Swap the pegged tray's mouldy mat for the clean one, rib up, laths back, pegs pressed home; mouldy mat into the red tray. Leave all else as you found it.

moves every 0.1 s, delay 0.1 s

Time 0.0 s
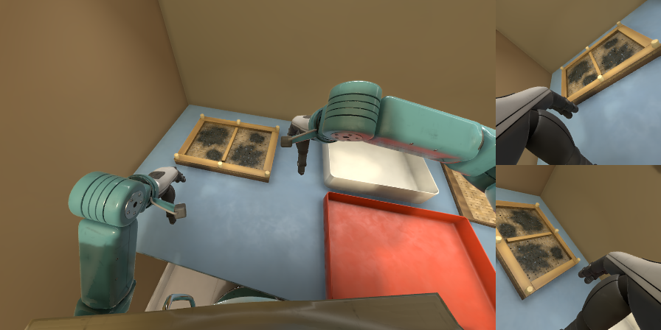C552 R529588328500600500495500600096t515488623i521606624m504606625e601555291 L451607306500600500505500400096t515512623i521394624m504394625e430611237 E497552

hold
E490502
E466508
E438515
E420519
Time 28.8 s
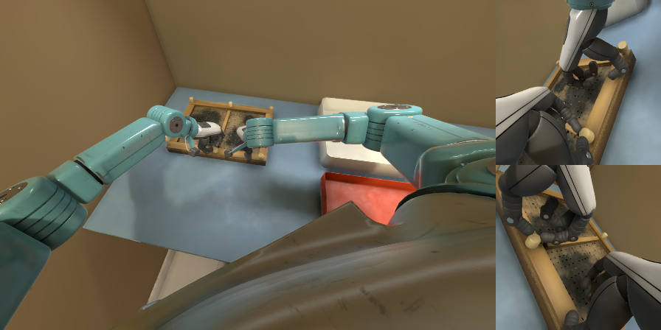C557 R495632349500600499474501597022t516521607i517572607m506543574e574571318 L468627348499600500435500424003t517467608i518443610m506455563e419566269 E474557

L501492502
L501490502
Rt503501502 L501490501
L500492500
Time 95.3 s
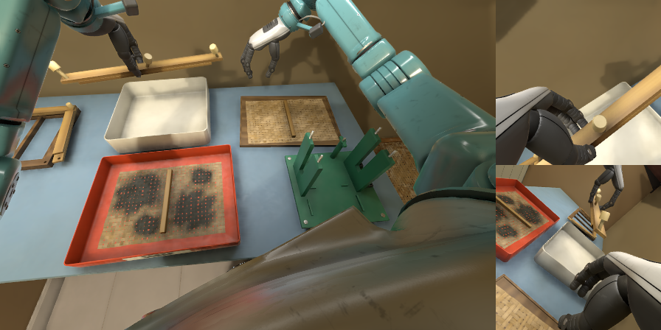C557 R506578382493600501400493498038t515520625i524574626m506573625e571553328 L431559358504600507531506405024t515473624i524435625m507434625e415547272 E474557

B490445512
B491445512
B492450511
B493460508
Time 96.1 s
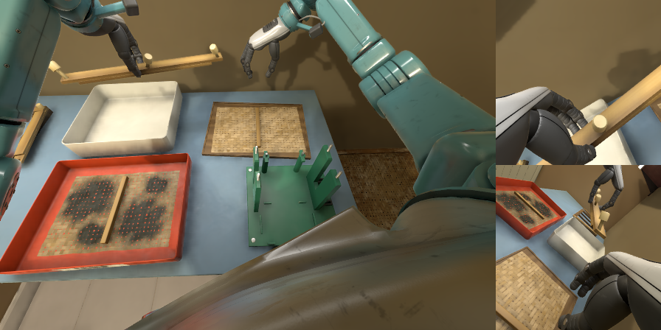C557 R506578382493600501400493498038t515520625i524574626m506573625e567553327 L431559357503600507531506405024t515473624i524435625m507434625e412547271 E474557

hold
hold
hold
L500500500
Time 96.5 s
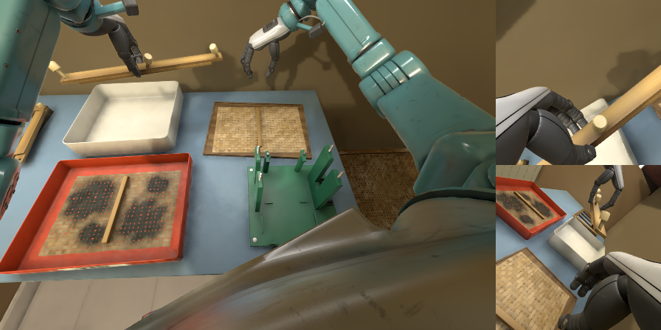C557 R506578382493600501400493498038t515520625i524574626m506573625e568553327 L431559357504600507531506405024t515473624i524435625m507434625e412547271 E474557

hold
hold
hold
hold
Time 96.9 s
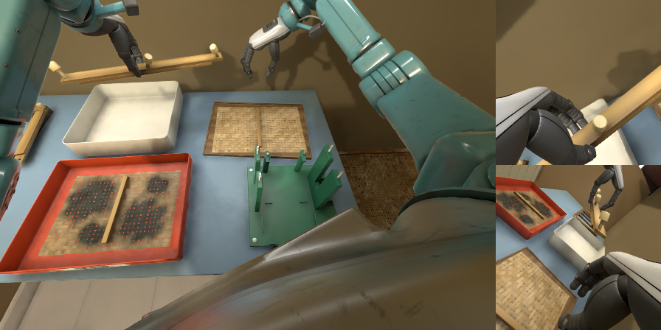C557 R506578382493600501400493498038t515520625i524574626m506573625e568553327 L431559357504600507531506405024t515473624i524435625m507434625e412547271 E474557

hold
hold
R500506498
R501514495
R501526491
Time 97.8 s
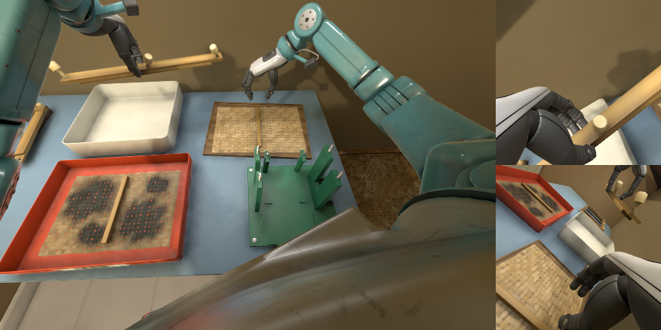C557 R507599375493600501400493499038t515520625i524574626m506573625e575564321 L431559357504600507531506405024t515473624i524435625m507434625e412547271 E474557

R502541485
R501530489
R501519493
R500509497
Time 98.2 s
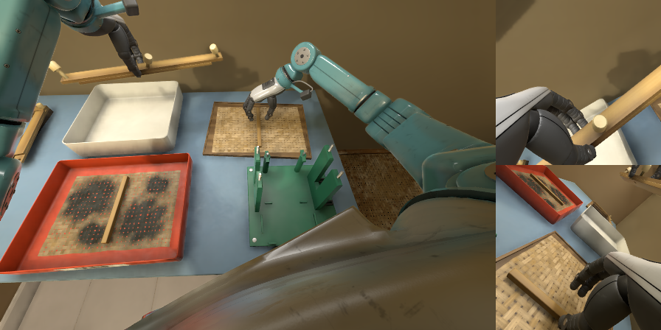C557 R508612370493600500400493500038t515520625i524574626m506573625e578571317 L431559357504600507531506405024t515473624i524435625m507434625e412547271 E474557

hold
hold
hold
R500503500t500508500i499493500m500495500
R500507500
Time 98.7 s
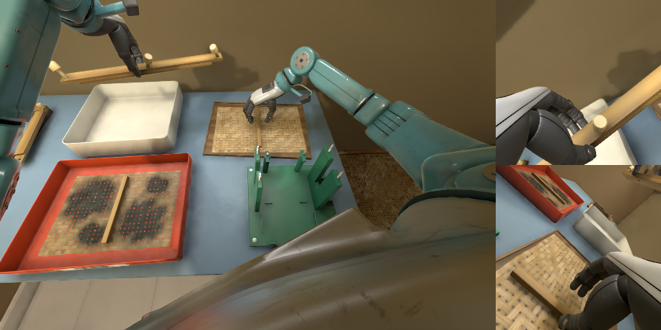C557 R508614369493600500400493500032t515524625i524570626m506571625e578571316 L431559357504600507531506405024t515473624i524435625m507434625e412547271 E474557

R501511500t500507499i500493499m500495500
R501513500t500506499i500493499m500495500
R500512500t500505500i500494500m500495500
R500510500t500503500m500495500
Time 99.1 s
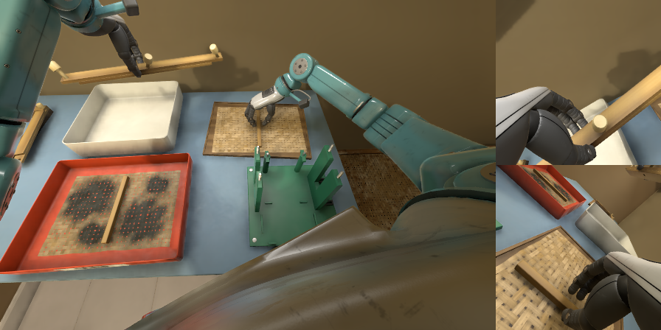C557 R508618369493600500400493500019t515530624i524563625m506565625e577573316 L431559357504600507531506405024t515473624i524435625m507434625e412547271 E474557

Rt500503500i500495500m500495500
Rt500504500i500494500m500495500
Ri500496500m500495500
Rt500499500i500500499m500495500
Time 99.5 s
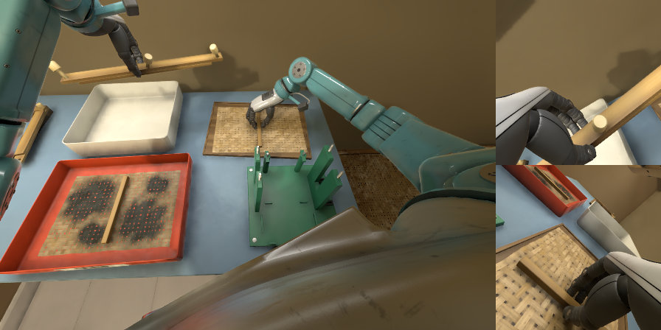C557 R508620369493600500400493500011t515533625i524558626m506559625e577573315 L431559357504600507531506405024t515473624i524435625m507434625e412547271 E474557

Rm500497500
Rt501507498i499495499m500498499
Rt501514496i499492498m500497497
Rt502517495i498491498m499495497
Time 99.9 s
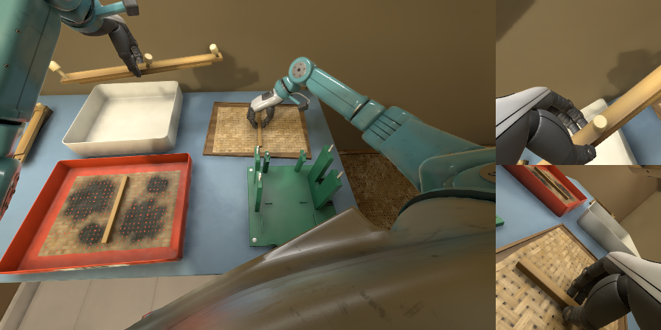C557 R508620369493600500400493500009t515533624i524557626m507558625e577573315 L431559357504600507531506405024t515473624i524435625m507434625e412547271 E474557

hold
hold
R500498500i499491497
R500495500
R500491500
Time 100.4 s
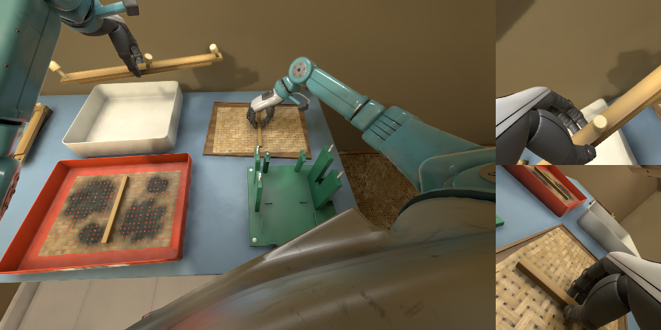C557 R508619369493600500400493500009t515534624i524557626m506558625e577573315 L431559357504600507531506405024t515473624i524435625m507434625e412547271 E474557

R500489500
R500485500
R500481500
R500483500e504491504
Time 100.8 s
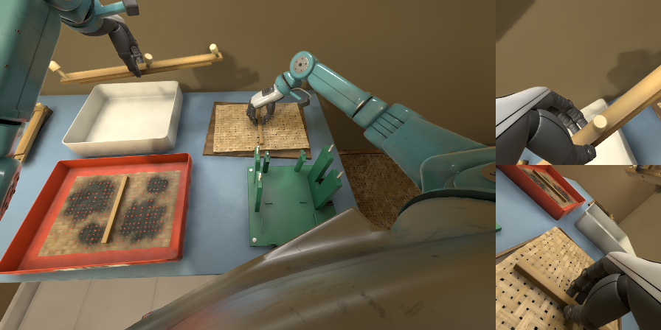C557 R508614369493600500400493500009t515534624i525557626m506558625e578571316 L431559357504600507531506405024t515473624i524435625m507434625e412547271 E474557

R501488500
R500494500
hold
hold
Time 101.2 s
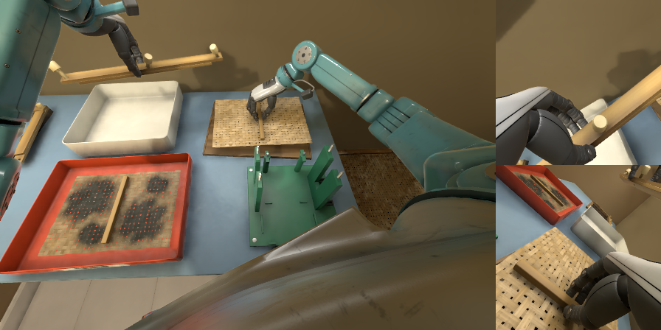C557 R508609370493600500400493500009t515534624i525557626m506558625e579569317 L431559357504600507531506405024t515473624i524435625m507434625e412547271 E474557

hold
R501496502 L504496500500499500500
R502491504 L510492500500497500500
R504482508 L521485499500494500500
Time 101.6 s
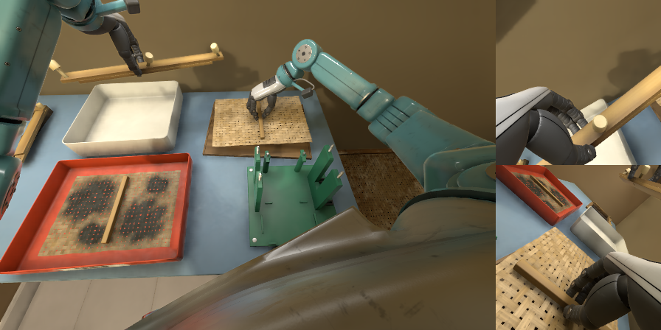C557 R508608370493600500400493500009t515534624i525557626m506558625e579568318 L433558357503600507533506406024t515473624i524435625m507434625e413546272 E474557

R506474512 L530479499500492500500e518480510
R507466515 L537473499500491500500e520468510
R507462517 L540471499500490500500e523459509
R506464516i497491497m500495498 L539472499500490500500e527458507
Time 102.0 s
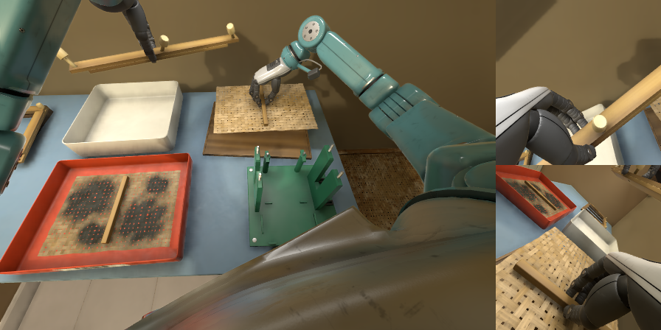C557 R511594377493600500400493500009t515534624i525557626m506558625e576562322 L447547357502600508545506411024t515473624i524435625m507434625e422533276 E474557

R505470513 L533475499500491500500e527463504
R503479509 L524482500500493500500e522473501
R502487506 L514489500500496500500e516484501
L506495500500498499500e507493500
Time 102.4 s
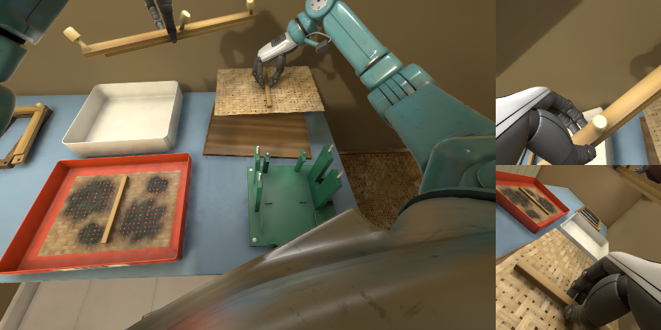C557 R512585381493600500400493500009t515534624i523557626m506558625e573556325 L458539357501600508554506416024t515473624i524435625m507434625e432521277 E474557

R500498501
L500500500
hold
hold
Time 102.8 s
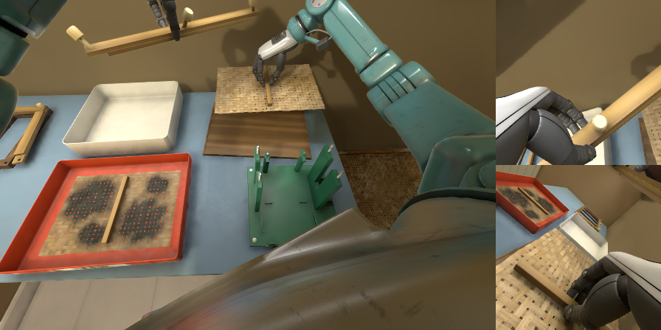C557 R513585381493600500400493500009t515534624i523557626m506558625e573556325 L459539357502600508555505417024t515473624i524435625m507434625e432521277 E474557

hold
hold
hold
Rt502514496i498490496 B500501500
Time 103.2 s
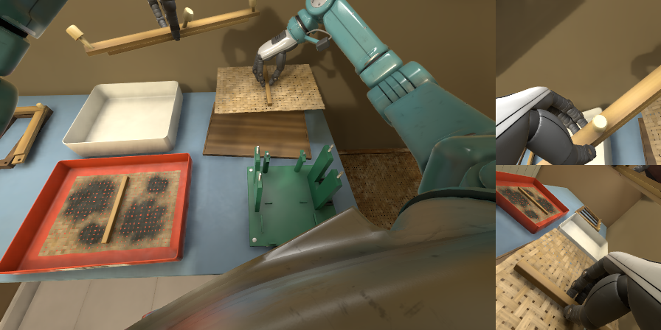C557 R512585381493600500400493500009t515534624i523557626m506558625e573556325 L459539357502600508555505417024t515473624i524435625m507434625e432521277 E474557

B501502501
B502503501
B503505502
B503506502
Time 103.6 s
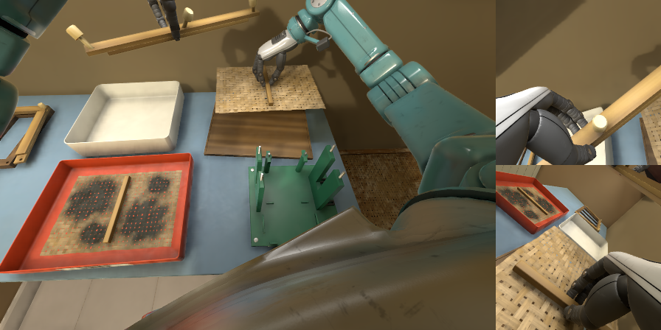C557 R512585381493600500400493500009t514533625i523556626m506558625e573556325 L459539357502600508555505417024t515473624i524435625m507434625e433521277 E474557

B503506502
B504507503
B504508503
B504509503
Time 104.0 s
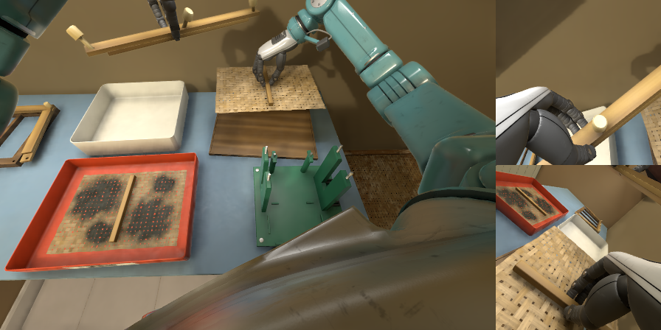C557 R513585381493600500400493500009t514533625i523556626m506558625e574556325 L459540357502600508555505417024t515473624i524435625m507434625e433521277 E474557

B505509504
B505509504
B505509503
B504508503
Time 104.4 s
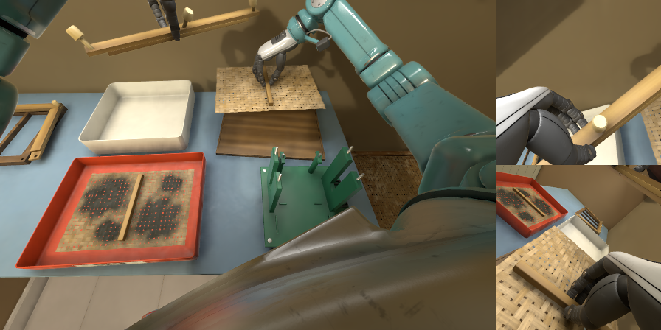C557 R513585381493600500400493500009t514533625i523556626m506558625e574556325 L459539357502600508555505417024t515473624i524435625m507434625e433521277 E474557

B504508503
B504507503
B503506502
B502505502
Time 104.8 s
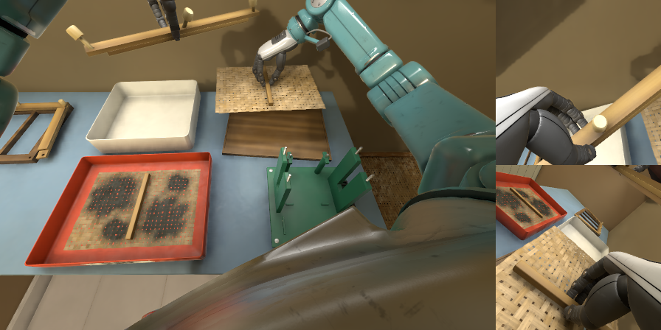C557 R513585381493600500400493500009t514533625i523556626m506558625e573556325 L459540357502600508555505417024t515473624i524435625m507434625e432521277 E474557

B502504502
hold
B501501500
hold
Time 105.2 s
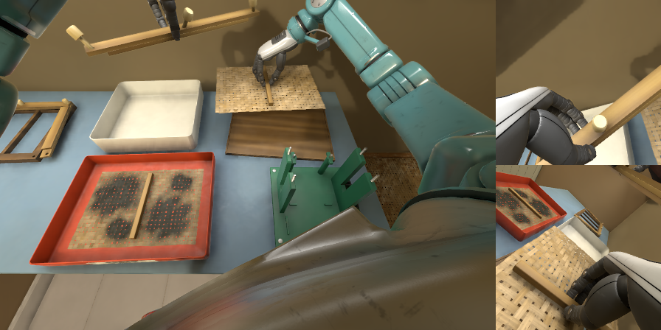C557 R513585381493600500400493500009t514533625i523556626m506558625e573556325 L459539357502600508555505417024t515473624i524435625m507434625e432521277 E474557

hold
B500501501
hold
B501501500
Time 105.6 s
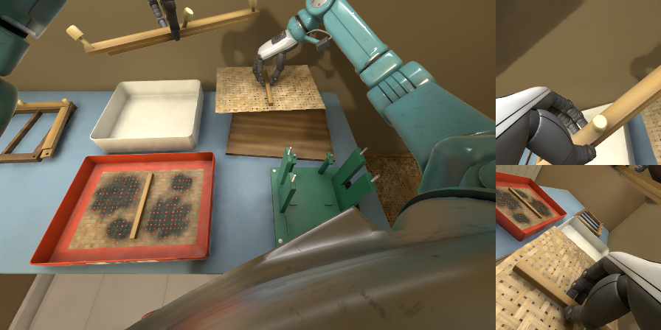C557 R512585381493600500400493500009t514533625i523556626m506558625e573556325 L459539357502600508555505417024t515473624i524435625m507434625e432521277 E474557

B501502500
B501502501
B501502501
Lt503482495 B501503501
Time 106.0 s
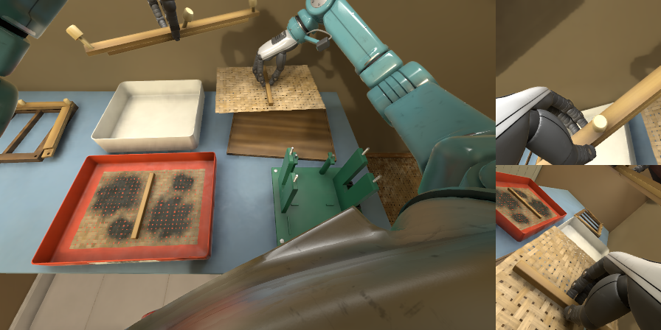C557 R513585381493600500400493500009t514533625i523556626m506558625e573556325 L459539357502600508555505417024t515473624i524435625m507434625e432521277 E474557

B502503501
B502503501
Ri499490496m500496498 B502503501
B502503501
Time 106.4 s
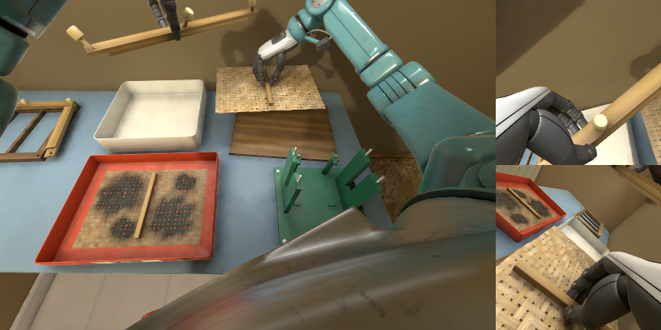C557 R513585381493600500400493500009t514533625i523556626m506558625e573556325 L459539357502600508555505417024t516473624i524435625m507435625e432521277 E474557

B502504502
B502504502
B502504502
B502504501
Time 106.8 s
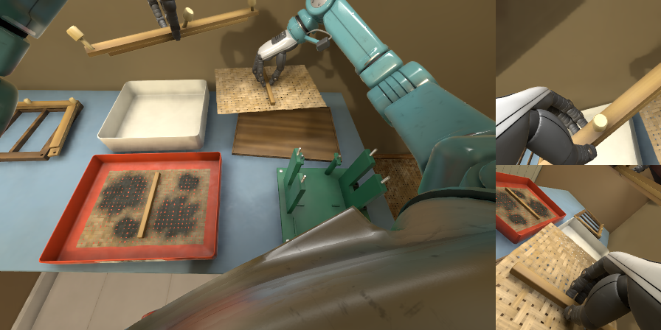C557 R513585381493600500400493500009t514533625i524555625m506558625e573556325 L459539357502600508555505417024t516473624i524435625m507435625e432521277 E474557

B502504501
Rt504515495 B502505502
B502505502
B503505502
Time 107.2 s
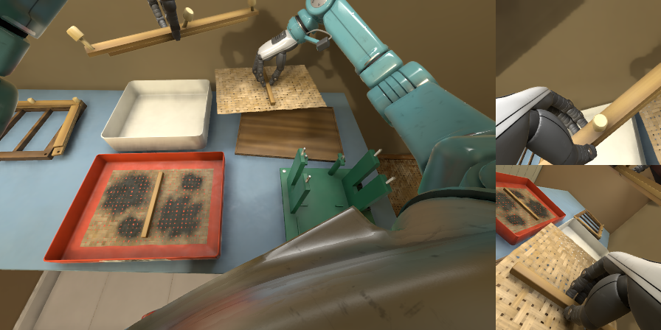C557 R513585381493600500400493500009t514533624i524555625m506558625e574556325 L459539357502600508555505417024t516473624i524435625m507435625e433521277 E474557

B503504502
B502504502
B502505502
B503505502
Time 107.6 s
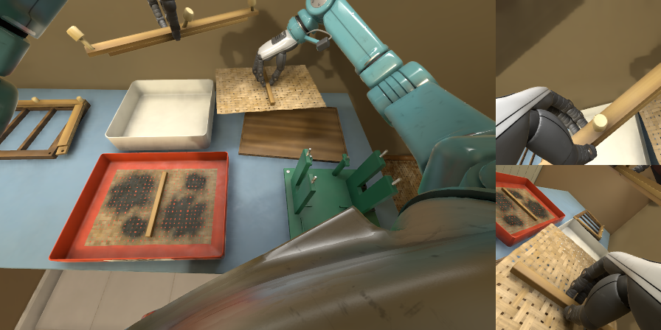C557 R512585381493600500400493500009t514533624i524555625m506558625e573556325 L459539357502600508555505417024t516473624i524435625m507435625e432521277 E474557

B503505501
Lt501482495 B502505501
B502504502
B502504502
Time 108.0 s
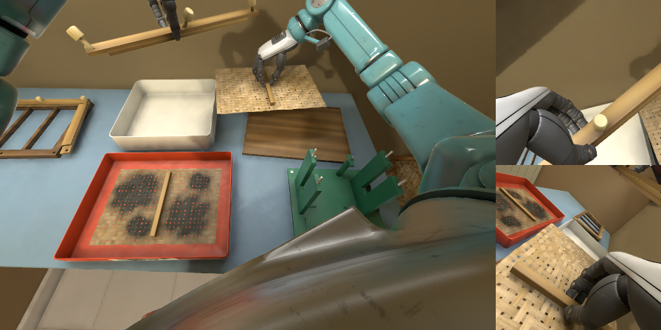C557 R512585381493600500400493500009t514533624i524555625m506558625e573556325 L459539357502600508555505417024t516473624i524435625m507435625e432521277 E474557

B502504502
B502504502
B503504501
B502504501
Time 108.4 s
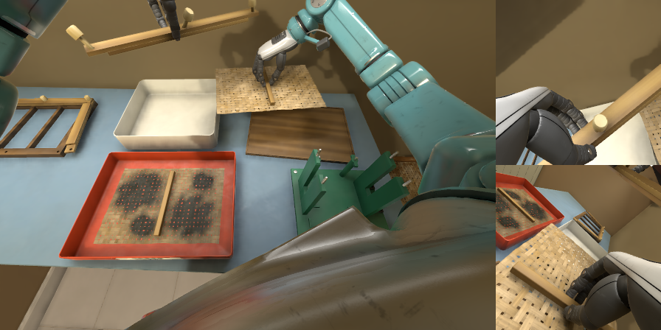C557 R512585381493600500400493500009t514533624i524555625m506558625e573556325 L459539357502600508555505417024t516473624i524435625m507435625e433521277 E474557

B502504501
B502504502
Rt505515496m500496499 B502503502
B501503501
